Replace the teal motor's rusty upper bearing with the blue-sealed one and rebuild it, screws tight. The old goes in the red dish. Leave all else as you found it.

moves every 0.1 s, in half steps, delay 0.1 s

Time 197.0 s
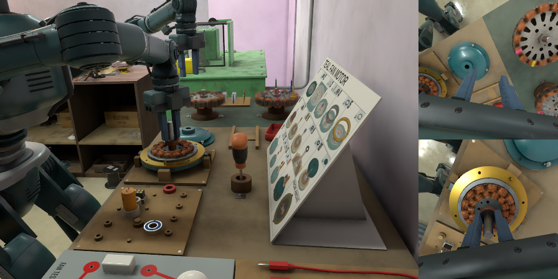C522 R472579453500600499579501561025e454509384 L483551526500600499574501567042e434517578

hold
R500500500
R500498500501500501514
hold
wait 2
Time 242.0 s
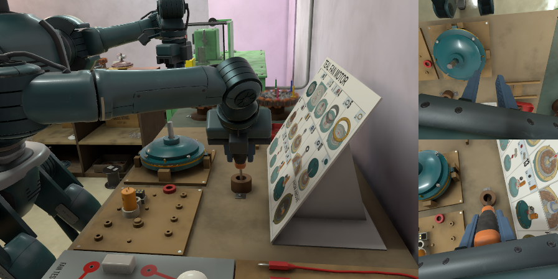C522 R512572404506582556599500488029e438523348 L479553483500600498549501587029e459512555

R500498500500500500500 L524494600501540501500
L523494601500540500500
L524496603501538499500
L524496603501538499500
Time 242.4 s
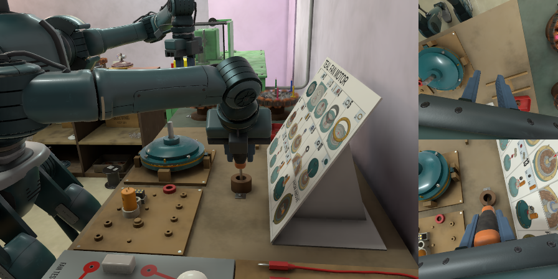C522 R512572404506582556599500488029e438523348 L484552508500600499574501567029e447515568

L525494601501540501500e447504544
L522494593501536501500
L516496573500528500500
R500502500 L510500551501520499500
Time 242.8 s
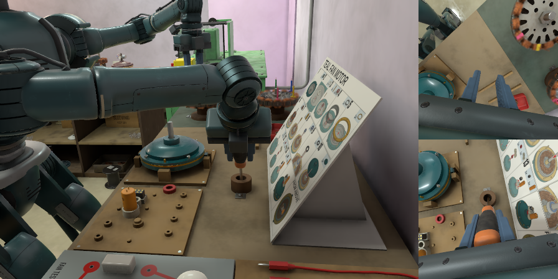C522 R512572404506582556599500488029e438522348 L488551525500600498587501549029e437516576

L506498525
hold
hold
L500500497500500500500
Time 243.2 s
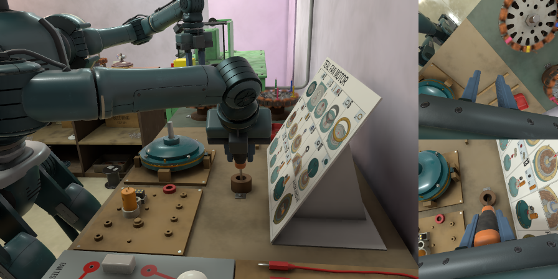C522 R512572404506582556599500488029e438522348 L489551528500600499589500545029e436517577

hold
hold
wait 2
R498484490
R498466479
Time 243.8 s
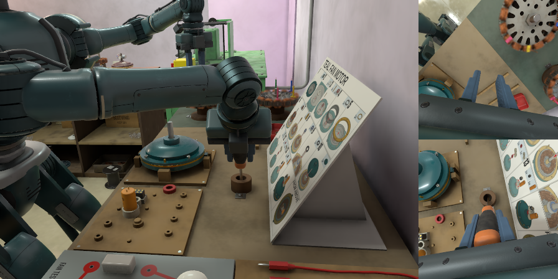C522 R512571403506582556599500488029e438522348 L489551528500600499589500545029e436517577

R498446470 L499500499
R494434472
R487428488494498500500
R476430511486496500500
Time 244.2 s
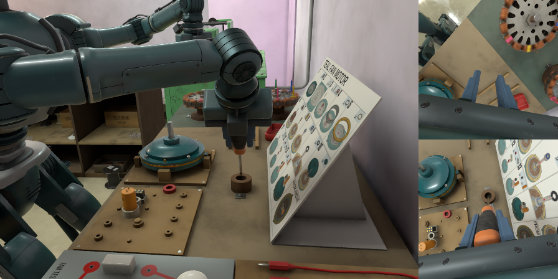C522 R511558398506583555599500489029e436516346 L489551527500600499589500545029e436517577

R463448542476494502500
R451468569470494502500
R447478582468492502500e511444532
R446478584469492501500e517444543 Le501498501
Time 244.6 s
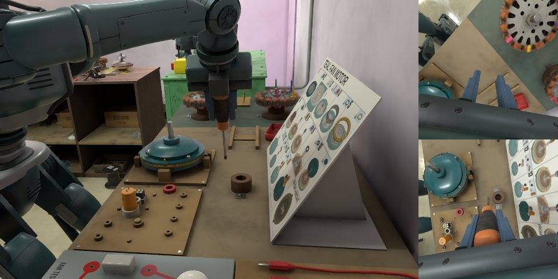C522 R501549411503593537600499494029e437505349 L488551527500600499589500545029e436517577

R447478582469492501500
R447478582468492502500
R446478581468492502500
R448478578470492502500
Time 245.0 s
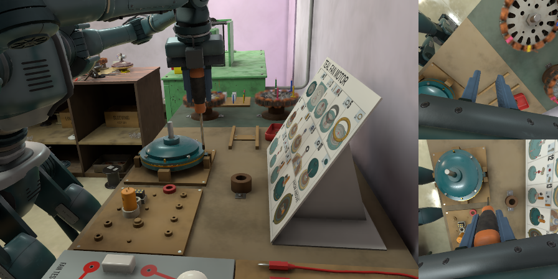C522 R488544430501599511600499500029e442494363 L489551528500600499589500545029e436516577

R458482562476494502500 L500500500
R470488543483496500500
R485494522492498500500
R496498507
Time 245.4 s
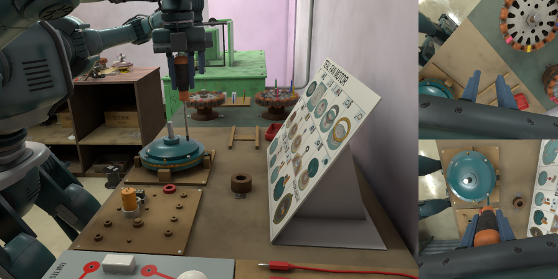C522 R483542438500600500600500503029e445489374 L489551528500600499589500545029e436517577

hold
hold
R501520499500484500500
R501538499500466500500
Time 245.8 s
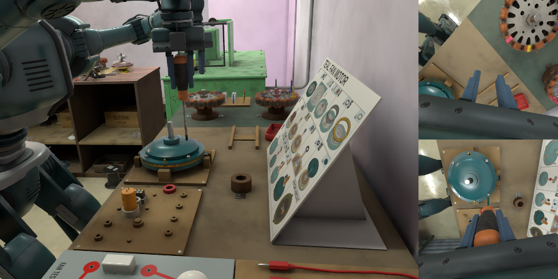C522 R483545438500600500599500511029e445490374 L488551527500600499589500545029e436517577

R501532499500446500500
R503512500500432500500e504512498
R500502500500426500500
R500502500500424500500
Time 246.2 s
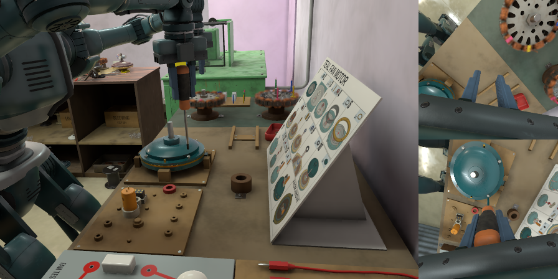C522 R484548438500600500586500551029e447493373 L489551528500600499589500545029e436517577

R500504500500424500500
R500502500500428500500
R500500500500454500500
hold
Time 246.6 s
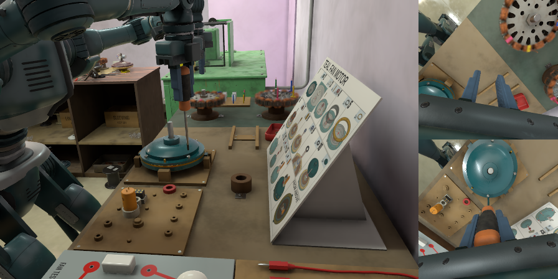C522 R484548438499600500552500585029e448497373 L489551527500600499589500545029e436517577

hold
hold
R500518500
R499532499500502500500
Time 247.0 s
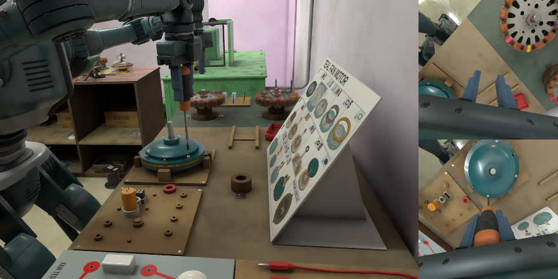C522 R484551438499600500552501585029e448497373 L489551527500600499589500545029e436517577

R500526497500514500500
R500508500500526500500
R500502500500532500500
R500502500500530500500
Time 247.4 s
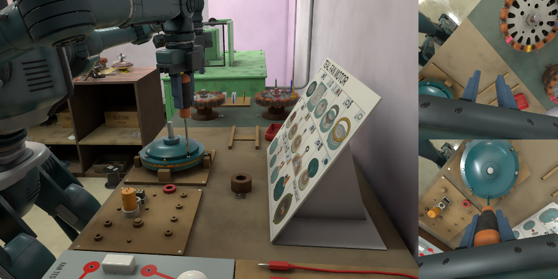C522 R484553437499600500567501574029e448498372 L489551527500600499589500545029e436517577

R500502500500520500500
hold
hold
R500504500500544500500e497488503
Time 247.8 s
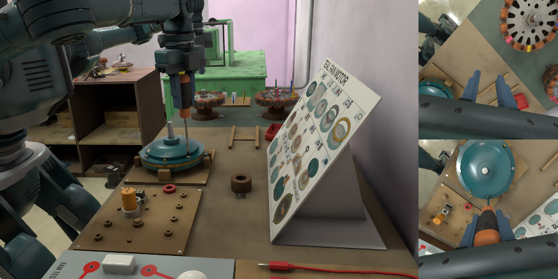C522 R484553437500600500571500570029e448498372 L489551527500600499589500545029e436517577

R500504500500590500500
R500504500500610500500
R500504500500612500500
R501504501500614500500e493476507
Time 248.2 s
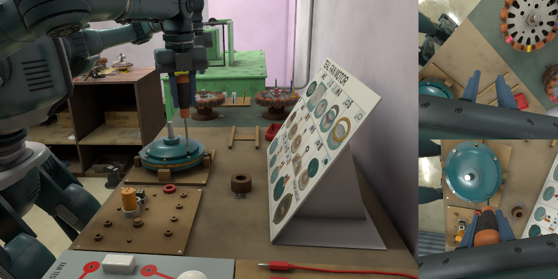C522 R484553437500600500600500494029e447494373 L488551527500600499589500545029e436517577

R501504501500614500500
R500504500500614500500
R500504500500612500500
R500506500500612500500e490474513
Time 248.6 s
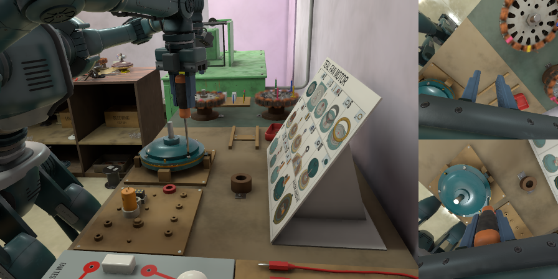C522 R484553437500600500563500422029e445489374 L488551527500600499589500545029e436516577

R501506501500612500500
R501506501500612500500
R500506500500614500500
R500506500499612499500
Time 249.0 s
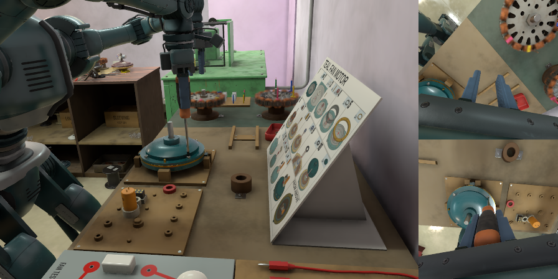C522 R484553437500600499485499401029e443484377 L488551527500600499589500545029e436517577

R500506500499612499500e488470519
R500506500499614499500
R500506500500614500500
R500506500500612500500
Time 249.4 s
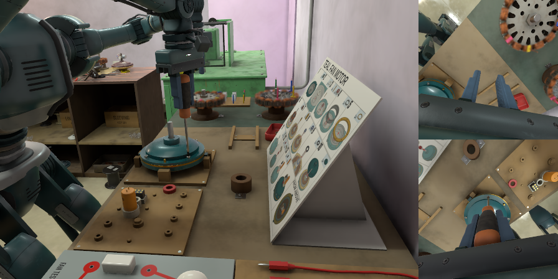C522 R484553437500600499423499436029e440478381 L488551527500600499589500545029e436516577

R500506500499612499500e484470529
R500506500499612499500
R500504500499602499500
R501500499500558500500
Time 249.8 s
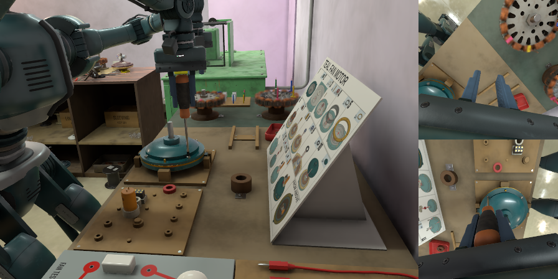C522 R484553437500600499401500510029e437472386 L488551528500600499589500545029e436517577

R501494499500502500500
R501494499500446500500
R500496500500406500500
R500498500500390500500
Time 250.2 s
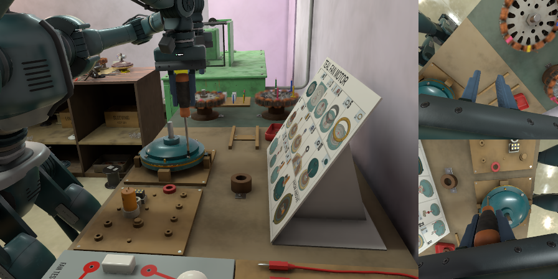C522 R484552437500600499405500470029e438474384 L489551527500600499589500545029e436517577

R500498500500388500500
R500500500500388500500
R500500500500386500500e512524484
R500500500500388500500
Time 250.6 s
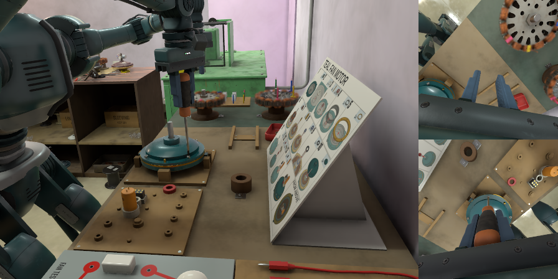C522 R484552437500600499449499414029e441480379 L489551527500600499589500545029e436517577

R501498501500388500500
R500500500500386500500
R500500500500388500500
R500500500500388500500
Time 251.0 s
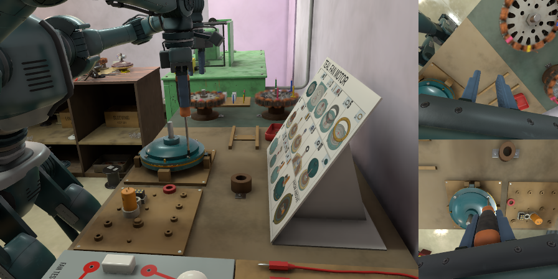C522 R484552437501600499529499404029e444486376 L489551527500600499589500545029e436517577

R500500500499386501500e510522493
R500500500499386501500
R499500501501388501500
R500500500501388501500
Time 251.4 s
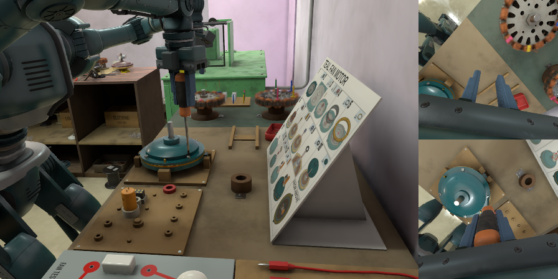C522 R484552437500600500591500457029e446491374 L489551527500600499589500545029e436516577

R500500500500386500500
R500500500500386500500e506516497
R500500500500386500500
R500500500500386500500
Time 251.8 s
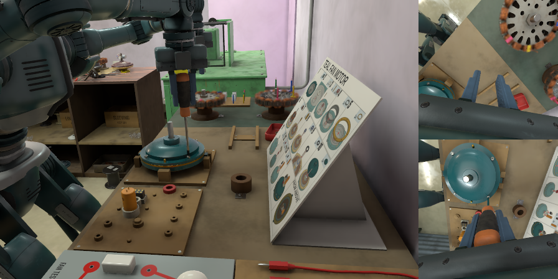C522 R484552437499600500592501539029e447495373 L489551527500600499589500545029e436516577

R500500500500386500500
R499500499500388500500
R499500499500394500500
R500506500500424500500
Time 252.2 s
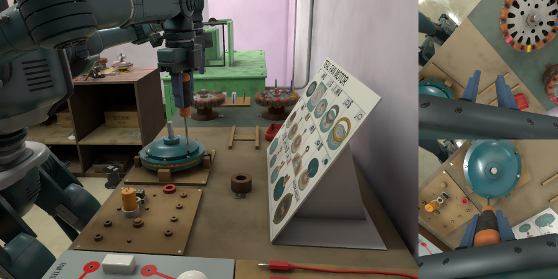C522 R484552437500600499535501594029e449500372 L489551527500600499589500545029e436516577

R500510500499458501500
R500508500499482501500e500498503
hold
hold
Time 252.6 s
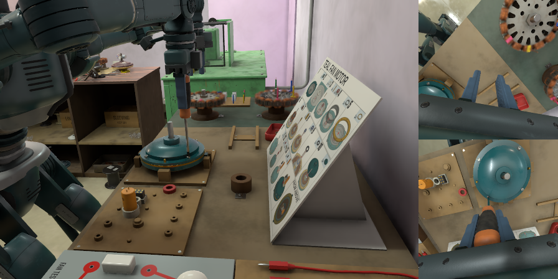C522 R484553437499600499515501599029e449500372 L488551528500600499589500545029e436516577

hold
R500504500499548499500
R500504500499594499500
R500504500500614500500
